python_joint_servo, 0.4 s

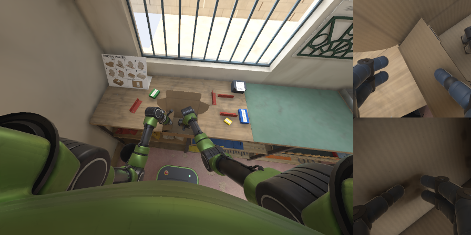R joints -26 16 64 -11 -91 -44, 513 12 25, 14 39 -91, 31 86 42, 21, tips 0 -19 144, 12 19 147, -12 19 146. L joints -6 -6 108 26 -91 49, 512 141 149, 59 4 -80, -52 -75 -42, 63, tips 0 40 145, 12 -40 146, -12 -40 146. Torso joints 762. Base. Camera 91 9 949, 47 6 -88, 12 -99 0
right.servo_j([-0.451, 0.284, 1.109, -0.188, -1.588, -0.762])
right.gripper.move(0.021)
right.move_thumb(0.000, -0.019, 0.144)
right.move_index(0.012, 0.019, 0.147)
right.move_middle(-0.012, 0.019, 0.146)
left.servo_j([-0.108, -0.109, 1.878, 0.449, -1.582, 0.856])
left.gripper.move(0.063)
left.move_thumb(0.000, 0.040, 0.145)
left.move_index(0.012, -0.040, 0.146)
left.move_middle(-0.012, -0.040, 0.146)
torso.move(0.762)
base.move(0.000, 0.000, 0.000)

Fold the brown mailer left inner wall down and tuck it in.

right.servo_j([-0.447, 0.288, 1.061, -0.182, -1.546, -0.760])
right.gripper.move(0.053)
right.move_thumb(0.000, -0.051, 0.148)
right.move_index(0.012, 0.020, 0.147)
right.move_middle(-0.012, 0.020, 0.146)
left.servo_j([-0.072, -0.102, 1.728, 0.631, -1.316, 1.164])
left.gripper.move(0.066)
left.move_thumb(0.000, 0.043, 0.146)
torso.move(0.760)
